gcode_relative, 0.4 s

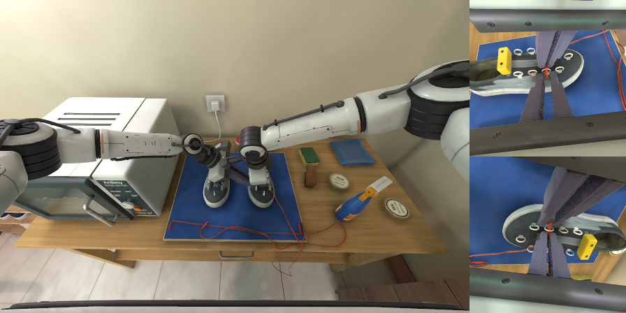R 484 -94 95, 22 -20 -95, 97 3 22, 4. L 486 -48 89, 1 -69 -73, -100 1 -2, 13. Base. Head 0 49. Camera 148 0 609, 66 0 -75, 0 -100 0

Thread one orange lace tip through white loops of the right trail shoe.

T1 G91 G1 X-0.4 Y1.1 Z-0.6 A0.0 B0.0 C0.0 S0.3
T2 G91 G1 X0.2 Y-9.2 Z-6.0
